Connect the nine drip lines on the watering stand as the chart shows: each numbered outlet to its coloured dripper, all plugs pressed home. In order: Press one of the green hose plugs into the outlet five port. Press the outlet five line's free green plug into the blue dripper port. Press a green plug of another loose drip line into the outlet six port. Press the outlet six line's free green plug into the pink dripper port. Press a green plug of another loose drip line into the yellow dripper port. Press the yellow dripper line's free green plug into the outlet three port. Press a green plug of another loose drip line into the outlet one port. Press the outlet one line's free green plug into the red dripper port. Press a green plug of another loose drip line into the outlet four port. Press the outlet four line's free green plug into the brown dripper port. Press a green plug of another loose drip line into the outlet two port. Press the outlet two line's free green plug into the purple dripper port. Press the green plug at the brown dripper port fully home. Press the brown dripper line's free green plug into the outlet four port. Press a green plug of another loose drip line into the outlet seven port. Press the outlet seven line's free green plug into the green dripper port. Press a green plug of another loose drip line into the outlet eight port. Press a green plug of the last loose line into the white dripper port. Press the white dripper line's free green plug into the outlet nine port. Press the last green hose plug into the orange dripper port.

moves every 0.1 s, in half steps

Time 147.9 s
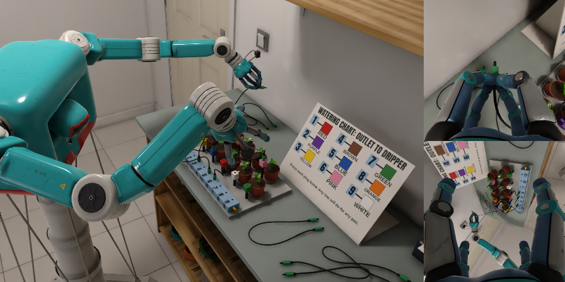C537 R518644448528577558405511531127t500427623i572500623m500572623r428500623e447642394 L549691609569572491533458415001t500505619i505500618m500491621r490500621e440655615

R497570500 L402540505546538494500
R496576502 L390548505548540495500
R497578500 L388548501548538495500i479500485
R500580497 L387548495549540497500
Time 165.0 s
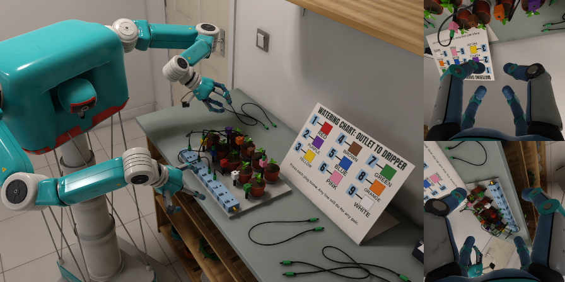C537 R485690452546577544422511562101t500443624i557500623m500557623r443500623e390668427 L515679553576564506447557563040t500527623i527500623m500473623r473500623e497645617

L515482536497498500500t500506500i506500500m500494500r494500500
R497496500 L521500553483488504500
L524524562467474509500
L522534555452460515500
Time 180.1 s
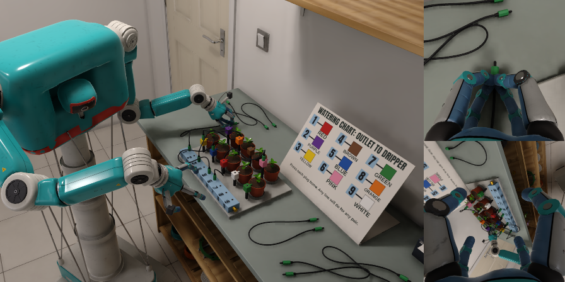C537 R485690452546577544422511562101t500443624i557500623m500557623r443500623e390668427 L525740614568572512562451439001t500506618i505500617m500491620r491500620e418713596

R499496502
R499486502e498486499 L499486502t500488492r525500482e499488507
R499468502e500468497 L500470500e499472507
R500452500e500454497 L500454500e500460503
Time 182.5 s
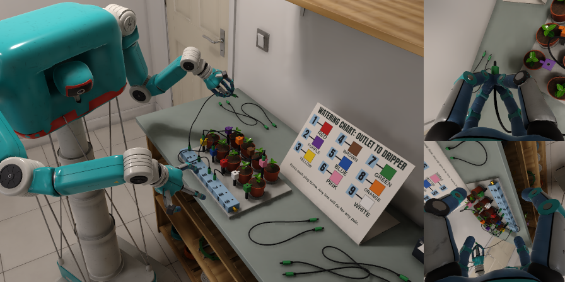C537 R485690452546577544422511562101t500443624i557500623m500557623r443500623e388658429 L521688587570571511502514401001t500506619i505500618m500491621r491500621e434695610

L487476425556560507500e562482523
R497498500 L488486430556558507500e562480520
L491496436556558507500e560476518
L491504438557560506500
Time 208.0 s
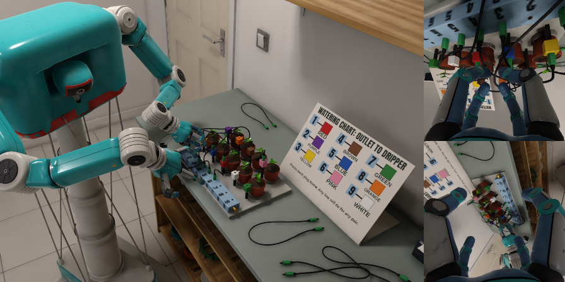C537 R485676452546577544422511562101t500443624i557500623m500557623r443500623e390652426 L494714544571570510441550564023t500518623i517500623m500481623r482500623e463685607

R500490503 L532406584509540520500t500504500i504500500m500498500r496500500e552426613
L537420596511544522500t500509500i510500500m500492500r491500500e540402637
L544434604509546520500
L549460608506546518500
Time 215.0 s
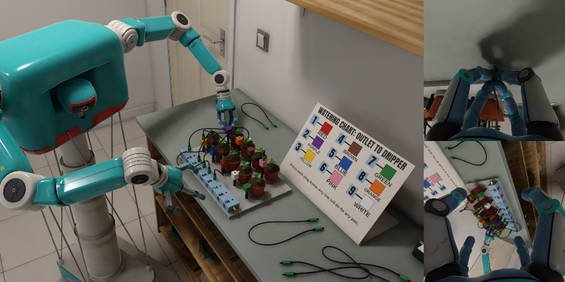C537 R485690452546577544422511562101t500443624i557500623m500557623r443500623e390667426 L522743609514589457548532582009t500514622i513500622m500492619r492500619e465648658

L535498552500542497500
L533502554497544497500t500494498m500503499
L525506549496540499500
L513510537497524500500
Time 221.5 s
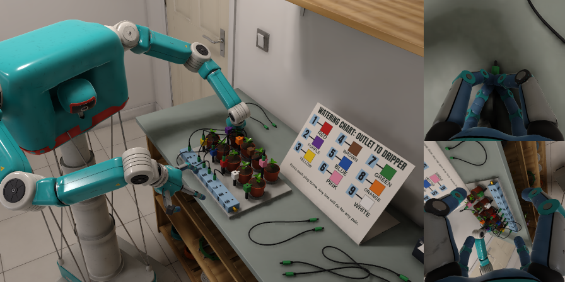C537 R485690452546577544422511562101t500443624i557500623m500557623r443500623e390667426 L528747613496576565568455558001t500506617i506500618m500491620r490500620e488667623

L499502502t500491495i482500488m500521485r523500484
Lt500490494i481500487m500522484r524500483
hold
L497504503i480500486
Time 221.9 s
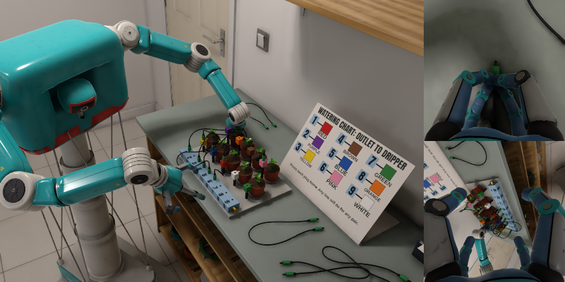C537 R485690452546577544422511562101t500443624i557500623m500557623r443500623e390667426 L528747613496576565568454558001t500505618i506500618m500491620r490500620e488668623

L497506503m500523483r525500482
L497502503
L497492503
L497480503t500489493
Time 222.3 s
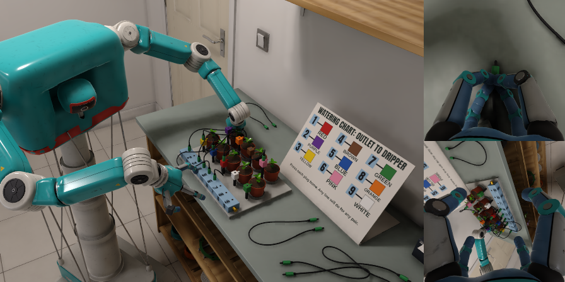C537 R485690452546577544422511562101t500443624i557500623m500557623r443500623e390667426 L528746613496576565568455558000t500505618i506500618m500491620r491500620e487667623

L499466502t500491494i482500488m500521485r523500484
L500466500t500495497i487500492m500516490r517500489
L500480500
Li487500492r518500489
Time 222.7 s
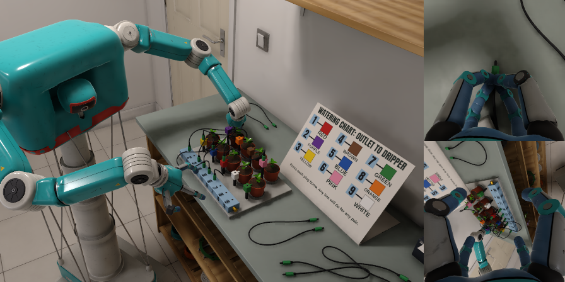C537 R485690452546577544422511562101t500443624i557500623m500557623r443500623e390667426 L528741613496576564568455558001t500506618i506500618m500491620r491500621e488664626

L499496502
L499496502
L499486502
L501462498
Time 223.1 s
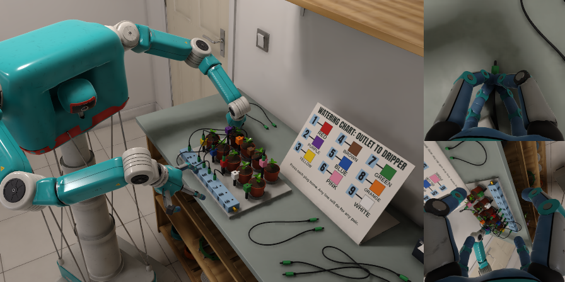C537 R485690452546577544422511562101t500443624i557500623m500557623r443500623e390667426 L528740613496576564568455558001t500506618i506500619m500491621r491500621e488664626

L505428497498496493500
L508394494494490476500
L509376492488484461500
L512370489483482458500t500493496i485500491m500518488r519500488
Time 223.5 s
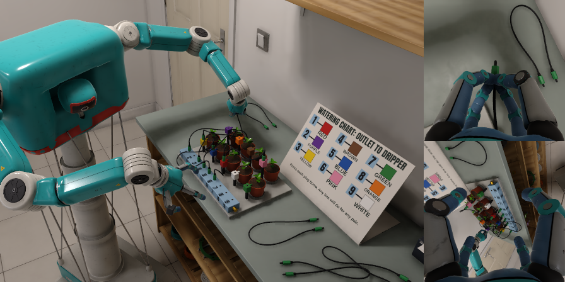C537 R485690452546577544422511562101t500443624i557500623m500557623r443500623e390667426 L530721612504579561556448564001t500506618i506500619m500491621r491500621e488652634

L514372480479478454500t500491494i483500488m500521486r522500485
L514376465475474448500t500490494i481500487m500522485r523500484
L513388446469470446500t500488492i479500484m500525482r526500481
L513404425464468447500m500525481
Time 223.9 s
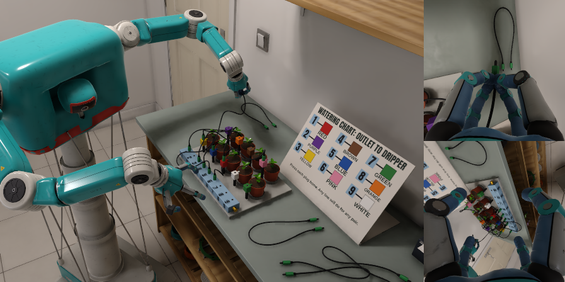C537 R485690452546577544422511562101t500443624i557500623m500557623r443500623e390667426 L533695604526584548522447582000t500505619i506500619m500491621r491500621e485638641

L511424405460468448500t500489493i481500486m500523483r524500483
L510440391458470450500t500494496i486500491m500517488r519500488
L509456385455472455500
L507470381450470456500t500493496
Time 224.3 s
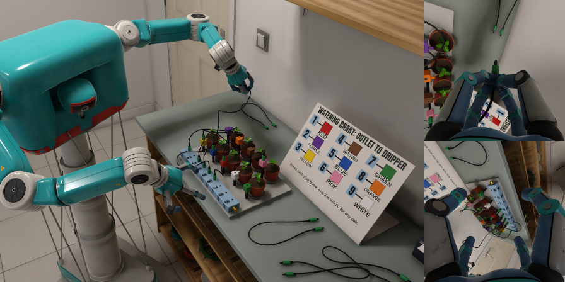C537 R485690452546577544422511562101t500443624i557500623m500557623r443500623e390667426 L536682581548582529487473596001t500506619i506500619m500491621r491500621e490642634

L504490379444470458500
L502514382439470460500
L498542389435472462500
L495568402436476468500t500490494i483500489m500520486r522500485
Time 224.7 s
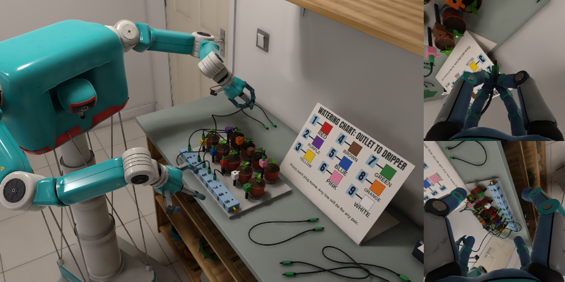C537 R485690452546577544422511562101t500443624i557500623m500557623r443500623e390667426 L538684555568573508465523591001t500506619i506500619m500491621r491500621e493657622

L494584420445482475500t500488492i480500486m500523483r524500482
L493584440462488484500t500487491i478500484m500525481r527500480
L493578455476494491500i478500483
L495564475490498497500t500487491
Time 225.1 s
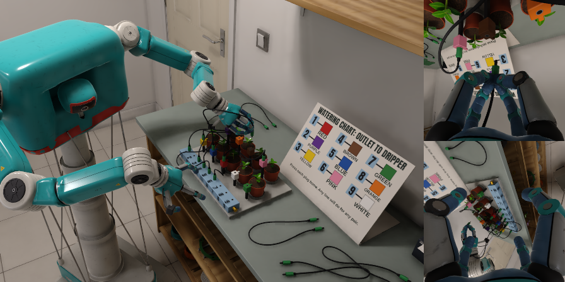C537 R485690452546577544422511562101t500443624i557500623m500557623r443500623e390667426 L537702540577564494462553576000t500505619i506500619m500491621r491500621e487674615

L496544489t500492495i483500489m500520487r521500486
L497520497t500493495i485500490m500518488r520500487
L499502502
Lt500492495
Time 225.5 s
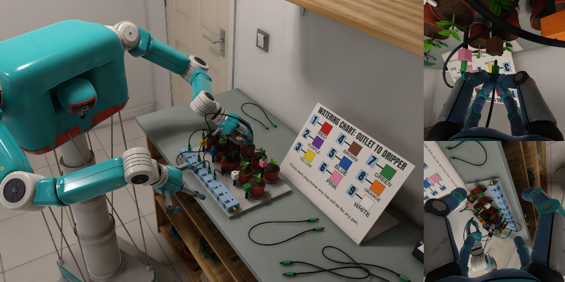C537 R485690452546577544422511562101t500443624i557500623m500557623r443500623e390667426 L537708538577563493462554575001t500506619i506500620m500491621r491500622e485677614

hold
hold
L497504500495500496500
L494510501491500492500
L494512501
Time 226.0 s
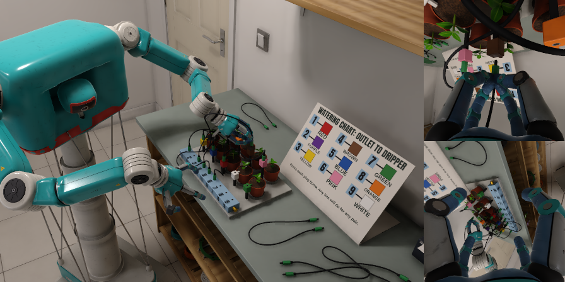C537 R485690452546577544422511562101t500443624i557500623m500557623r443500623e390667426 L537709538579561491464558573001t500506620i506500620m500491621r491500622e484678615

L497510500498500496500
L497510500
L497510500500500500500
Lt500491494i483500489m500520486r521500486
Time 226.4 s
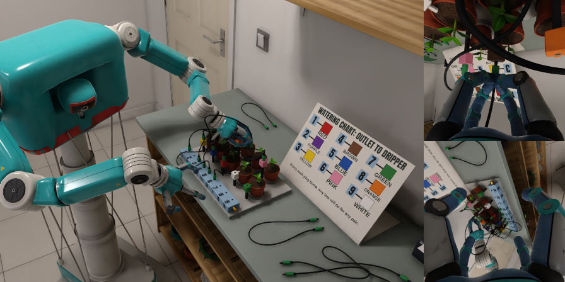C537 R485690452546577544422511562101t500443624i557500623m500557623r443500623e390667426 L536711538580559490465559573001t500506620i506500620m500491621r491500622e483680615

Lt500489493i481500487m500523484r524500483
Lt500487491i478500484m500525481r526500480
Lt500486490i477500482m500526479r528500478
Lr528500479
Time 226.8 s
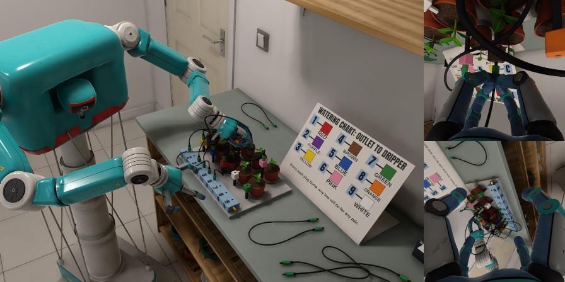C537 R485690452546577544422511562101t500443624i557500623m500557623r443500623e390667426 L536711538580559490465559573000t500505619i506500620m500491622r491500622e483680615

L497510503
L497516503
L497520503
L497524503
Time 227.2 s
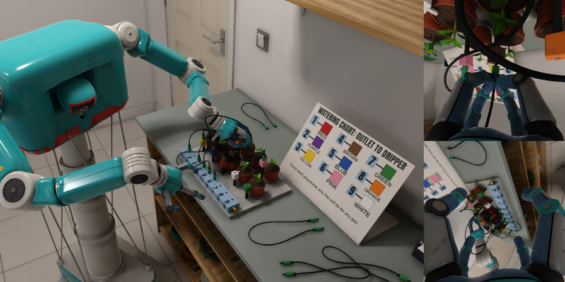C537 R485690452546577544422511562101t500443624i557500623m500557623r443500623e390667426 L536712538580559490466560572000t500505619i505500620m500491621r491500622e483680615

L497528503
L497530503
hold
hold
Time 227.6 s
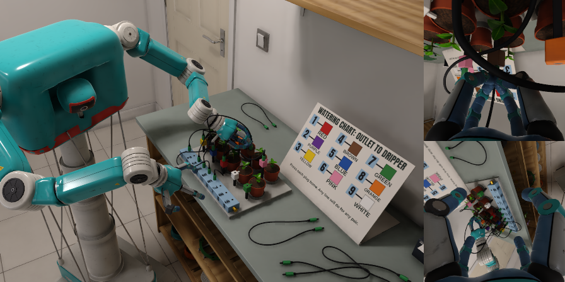C537 R485690452546577544422511562101t500443624i557500623m500557623r443500623e390667426 L536713538581558490466560572000t500505619i505500619m500491622r491500622e482681615

hold
L497514503
L497504503
L499498502
L499494502e507490501
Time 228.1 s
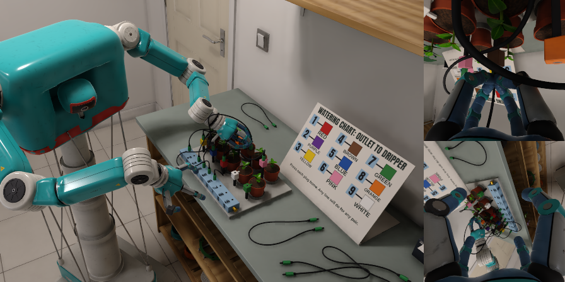C537 R485690452546577544422511562101t500443624i557500623m500557623r443500623e390667426 L536713538580559490465559573000t500505619i505500620m500491622r491500622e482681615

hold
Lt500489493i480500486m500523483r525500482
Lt500491494i482500488m500521485r522500484
Lt500492496i485500490m500519488r520500487
Lt500492495i484500490
hold
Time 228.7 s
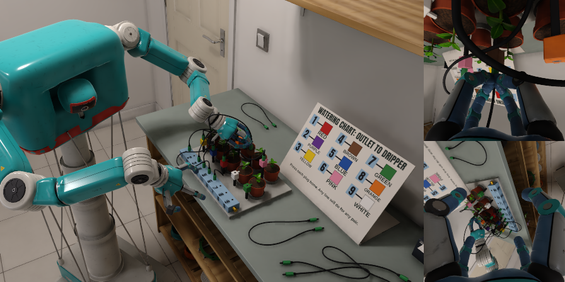C537 R485690452546577544422511562101t500443624i557500623m500557623r443500623e390667426 L536713538579560490464559573001t500505620i506500620m500491622r491500622e483679615

R499488502 Lt500493495i486500491m500517489r518500488
R499472502 L499496502t500500499i495500497m500508495r509500495
R499448502 L493482505t500509502i508500502m500495500r496500500
R496430502 L484460513t500512503i512500503m500491501r491500501
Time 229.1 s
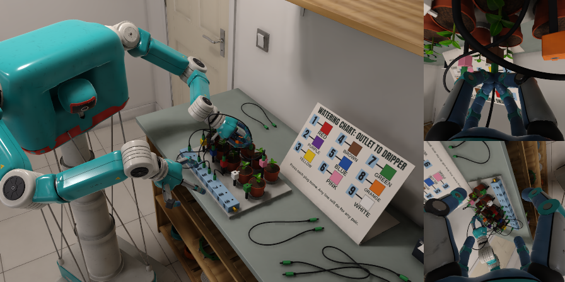C537 R485683452546577544422511562101t500443624i557500623m500557623r443500623e391664425 L536711539579560490465559573007t500510621i509500621m500490621r491500622e483679615

R496418502 L482438532489494504500m500490501r490500501
R496414502 L490430559471486510500m500493502r493500502
R497414503 L503434581450478516500m500497501r497500501
R499414504 L518448595437470523500
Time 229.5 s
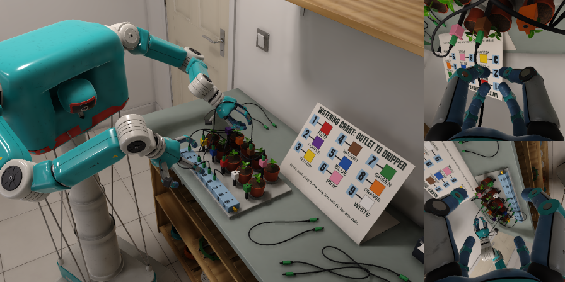C537 R485665452546577544422511562101t500443624i557500623m500557623r443500623e394655423 L535698552575564483451571550022t500518623i517500623m500482623r482500623e481674628

R499414502 L527460605429464529500t500508500i509500500m500491500r492500500
R497414500 L539462616429460532500t500509500i509500500m500488500r491500500
R495418503 L552446629429456532500m500483501
R492422509 L553444640428456537500m500481502
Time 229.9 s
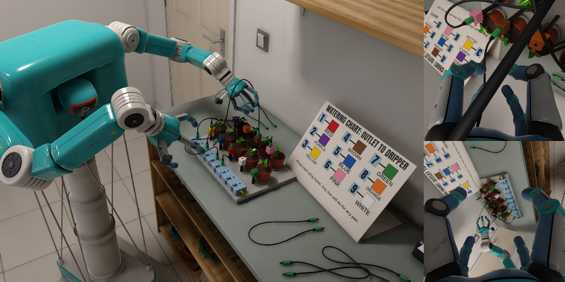C537 R485649452546577544422511562101t500443624i557500623m500557623r443500623e397645423 L543692575566569470427569496036t500526623i525500623m500477622r474500623e467670648

R494438508 L550460637430458544500m500485502
R498456499 L553486627436458549500m500494501
R503474497 L557488617439458548500
L550496612441456552500m500500501
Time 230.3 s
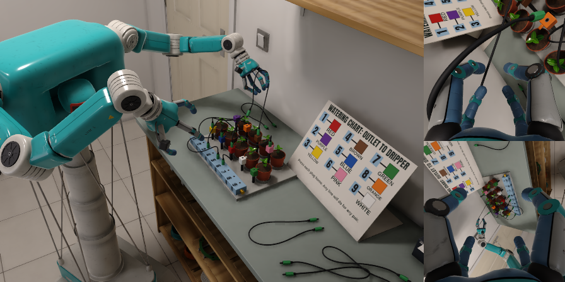C537 R485640451546577544423511562101t500443624i557500623m500557623r443500623e399638423 L554690601552572455419526448041t500527623i526500623m500472622r473500623e460667654

L544496604447456552500
R497496503 L537500587450456557500m500501501
L530502564456458557500m500503500
L521504543462464552500
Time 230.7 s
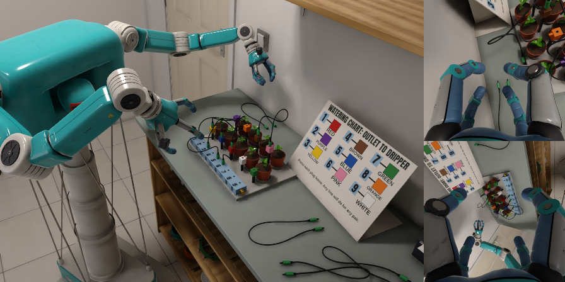C537 R485640452546577544422511562101t500443624i557500623m500557623r443500623e399638423 L561690617538573443440473425042t500527623i526500623m500472624r473500623e468665650

L511506527471470544500
L504502514480478533500
L501500506489486522500
L500498503495494509500
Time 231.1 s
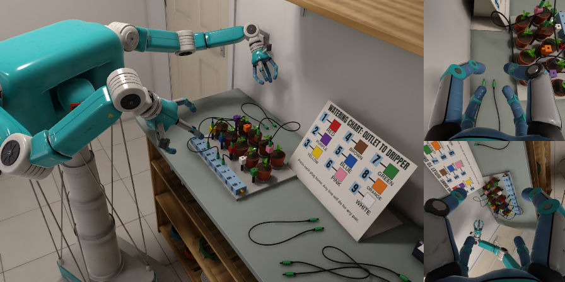C537 R485640452546577544422511562101t500443624i557500623m500557623r443500623e399638423 L562691620531572438459451423041t500527623i526500623m500473623r473500623e473662647

L499500502499498502500
hold
hold
R497500500
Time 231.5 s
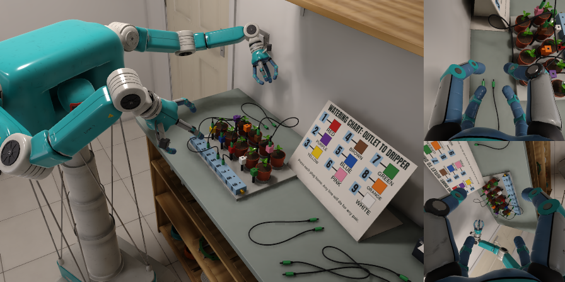C537 R485640452546577544422511562101t500443624i557500623m500557623r443500623e399638423 L562691620531572438460451423041t500527623i526500623m500473623r473500623e473662647

R499508502e500512500 L500506500e501508498
R499518502e502524501 L499518502e503524497
R499528502e503536503 L499530502e501538496
R500536500e502544501 L500538500e501546496
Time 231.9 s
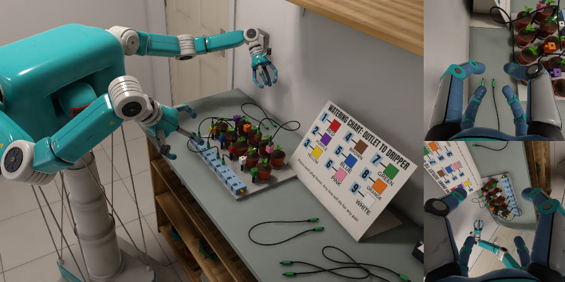C537 R485646452546577544422511562101t500443624i557500623m500557623r443500623e400643424 L562696620531572438460451423041t500527623i526500623m500473623r473500623e474666646

R498546499e500550500 L500546500e502552494
R497552500e498554499 L497552500e501554493
R499544502e500548500 L497544500e501546496
R499534502e502540501 L499534502e501540498
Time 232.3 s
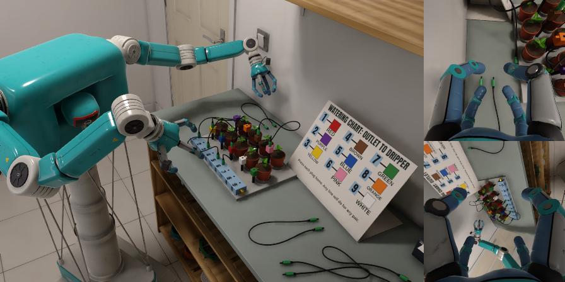C537 R485656452546577544422511562101t500443624i557500623m500557623r443500623e400653424 L562707620531572438460451423041t500527623i526500623m500473623r473500623e474677645

R499534502e501540498 L499532502e501540498
R499536502e501542498 L499536502e501542498
R499538502e501542498 L499538502e501544498
R497538500e501544498 L499540502e503544497
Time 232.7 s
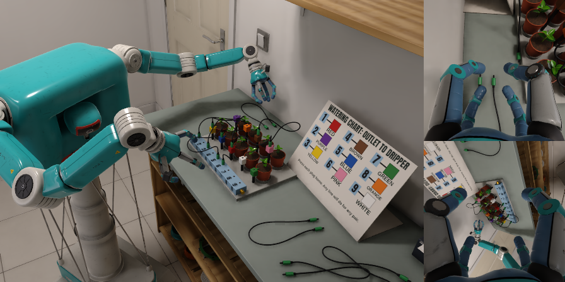C537 R485665452546577544422511562101t500443624i557500623m500557623r443500623e400662423 L562715620531572438460451423041t500527623i526500623m500473623r473500623e474686645

R497534500e501540498 L498536499e501542498
R499536502e503542500 L498536499e501542498
R500536500e503542500 L499536502e501542498
R500538500e501542498 L499538502e501542498
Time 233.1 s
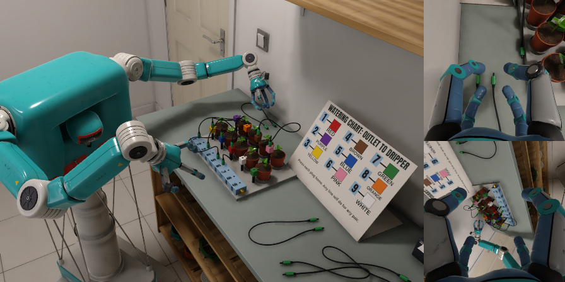C537 R485673452546577544422511562101t500443624i557500623m500557623r443500623e400671423 L562724620531572438460451423041t500527623i526500623m500473623r473500623e474695644

R499534502e501540498 L499534502e501540498
R497534500e501540498 L497534500e501540498
R499530502e503538497 L497530500e501538498
R499532502e503538497 L499532502e501540498
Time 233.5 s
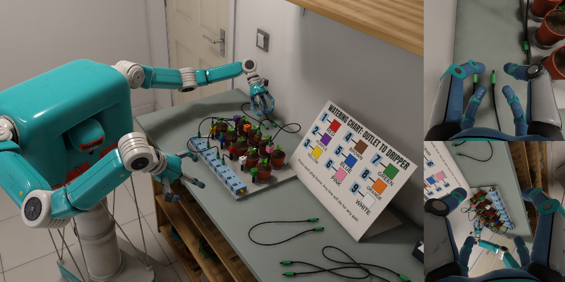C537 R485681452546577544422511562101t500443624i557500623m500557623r443500623e401679423 L562731620531572438459451423041t500527623i526500623m500473623r473500623e474704644

R499536502e503542497 L499536502e503542497
R497536500e503542497 L500536500e503542497
R497532500e503540497 L500532500500500500500e503540497
R497526500e504536498 L499526502e503540500
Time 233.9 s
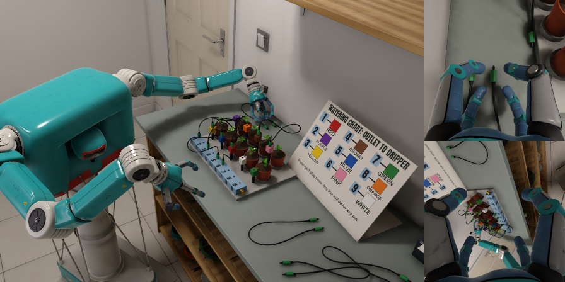C537 R485689452546577544422511562101t500443624i557500623m500557623r443500623e401688422 L562739620531572438460451423041t500527623i526500623m500473623r473500623e474713643

R499514502e504526498 L499516502e503532500
Le501518498
hold
hold
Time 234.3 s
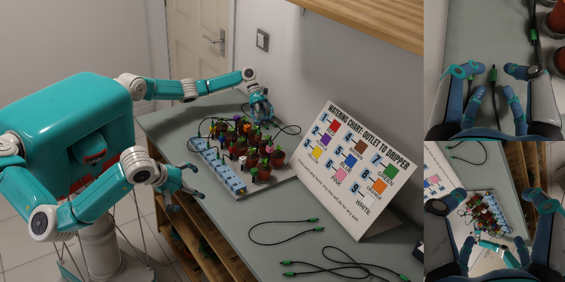C537 R485690452546577544422511562101t500443624i557500623m500557623r443500623e402691422 L562740620531572438460451423041t500527623i526500623m500473623r473500623e475717643

hold
hold
L504506495t500497500i496500500m500504500r504500500
L506512492500502500500t500495500i495500500m500505500r506500500
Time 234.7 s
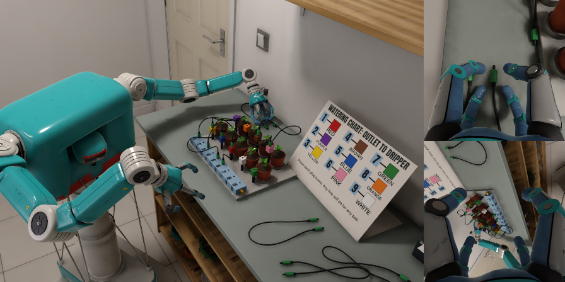C537 R485690452546577544422511562101t500443624i557500623m500557623r443500623e402691422 L562742620531572438459451423038t500526623i525500623m500474623r475500624e475717643

L505516494i495500500m500505500
L501516498t500495500i495500500m500505500r505500500
L499514502t500497499i495500498m500505498r505500498
L499512502t500490496i485500493m500515493r516500493
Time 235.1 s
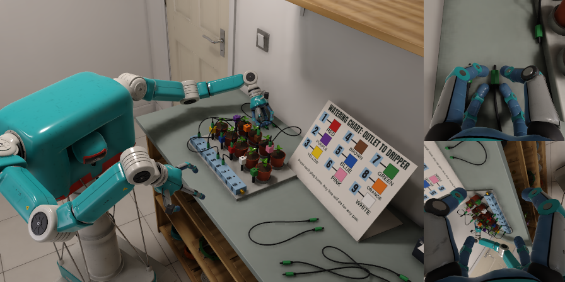C537 R485690452546577544422511562101t500443624i557500623m500557623r443500623e402691422 L563745619530572438459451423026t500520623i519500622m500481622r481500623e476718641

L499508502t500497499i495500498m500506498r506500498
Lt500492497i488500495m500512495r512500495
Lt500489494i485500491m500516491r516500491
Lt500504502i507500504m500492504r491500504
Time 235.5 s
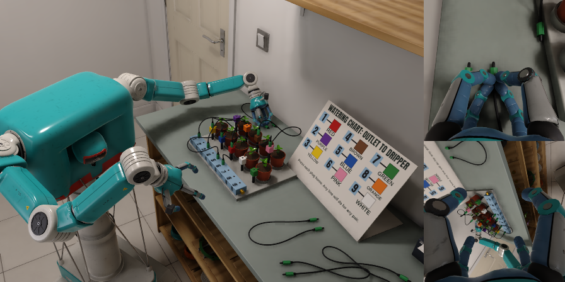C537 R485690452546577544422511562101t500443624i557500623m500557623r443500623e402691422 L563746619530572438459451423007t500509618i506500616m500489619r490500619e476718641

Lm500489505r488500505
L498500499i515500507m500487505r486500505
L497506500498500499500i507500502m500491503r492500502
L499498502500500500500r493500502
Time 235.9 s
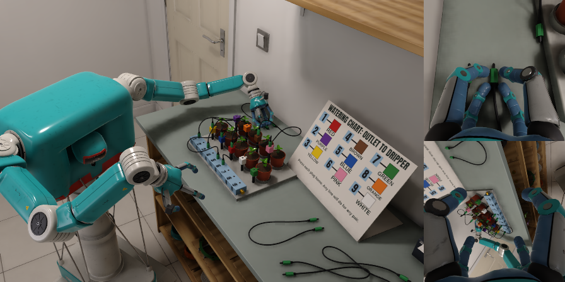C537 R485690452546577544422511562101t500443624i557500623m500557623r443500623e402691422 L563746619531571437458451424023t500519623i519500623m500483622r483500622e476719641

hold
Lm500493502r494500502
hold
Lm500495502
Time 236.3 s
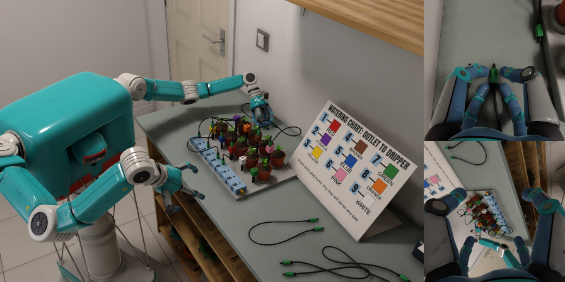C537 R485690452546577544422511562101t500443624i557500623m500557623r443500623e402691422 L563745619531572438459451423026t500519623i519500623m500480623r480500623e476718641

hold
Lt500497500i497500500m500500501r501500501
L500506500499500502500t500496499i494500498m500506498r507500498
L501508498t500489495i484500493m500516492r517500492
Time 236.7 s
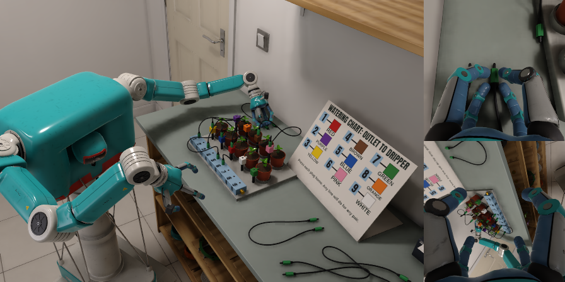C537 R485690452546577544422511562101t500443624i557500623m500557623r443500623e402691422 L563746619530572437459451423019t500516622i516500622m500484622r484500623e476718641

L501508498t500484491i477500486m500525485r525500485
L500504500t500484491i478500486m500523486r523500485
Li485500490
L499502502t500490494i484500489m500522485r522500485
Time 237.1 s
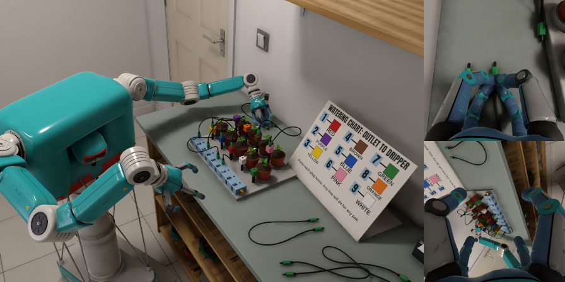C537 R485690452546577544422511562101t500443624i557500623m500557623r443500623e402691422 L563747619530572437459451423002t500506618i506500617m500491620r490500619e476718641

Lt500490494i483500489m500522484r523500484
hold
L500500500
L500498500t500490493i482500488m500523484r524500484
